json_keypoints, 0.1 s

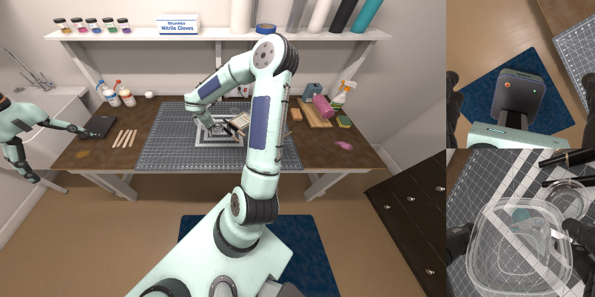R 595 -479 897, 37 -44 -82, -88 12 -46, 105, tips 0 -67 177, 15 63 178, -15 58 178. L 590 113 1118, 0 0 -100, 31 -95 0, 152, tips 0 92 177, 15 -91 178, -15 -91 178. Camera 24 -54 1506, 43 -43 -79, -71 -70 0
{"right": {"points": [550.9, -426.5, 995.4, 649.7, -486.7, 925.4, 539.9, -471.8, 868.5], "thumb": [0.0, -66.7, 176.5], "index": [15.2, 62.8, 177.9], "middle": [-15.2, 57.8, 178.2]}, "left": {"points": [590.7, 112.6, 1238.5, 616.7, 30.5, 1118.5, 564.0, 194.5, 1118.5], "thumb": [0.0, 92.1, 176.6], "index": [15.2, -90.6, 178.0], "middle": [-15.2, -90.6, 178.0]}}

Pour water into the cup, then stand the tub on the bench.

{"right": {"points": [551.0, -426.5, 995.5, 643.3, -485.9, 922.1, 546.4, -472.5, 871.9], "thumb": [0.0, -43.0, 176.0], "index": [15.2, 41.7, 177.4], "middle": [-15.2, 40.4, 177.4]}, "left": {"points": [590.8, 112.7, 1238.5, 616.8, 30.5, 1118.5, 564.1, 194.5, 1118.5]}}
